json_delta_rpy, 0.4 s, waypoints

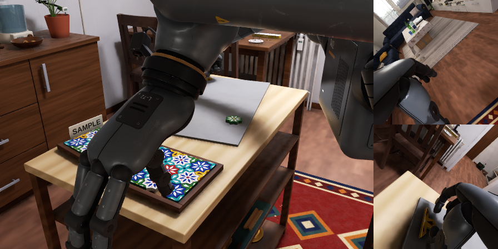R 465 -766 808, 0 0 -100, -39 -92 0, 13, tips 17 26 108, 26 67 109, 6 44 75, -13 40 67. L 429 443 1042, 0 1 -100, -49 -87 0, 96, tips 17 13 122, 29 -106 123, 6 -107 125, -18 -107 121. Base. Camera 315 716 1285, 16 -89 -44, -99 -17 -1

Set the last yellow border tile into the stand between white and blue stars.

{"right": {"position": {"x": 0.0, "y": 0.2, "z": -12.1}, "rotation": {"roll": -0.1, "pitch": 0.0, "yaw": 0.0}, "grip": 0.06, "thumb": {"thumb_x": 0.0, "thumb_y": 5.0, "thumb_z": -1.0}, "index": {"index_x": -1.0, "index_y": -5.0, "index_z": 0.0}, "middle": {"middle_x": 0.0, "middle_y": 0.1, "middle_z": -0.2}, "ring": {"ring_x": -0.2, "ring_y": 0.0, "ring_z": -0.7}}, "left": {"position": {"x": 0.0, "y": 0.0, "z": -0.1}}}
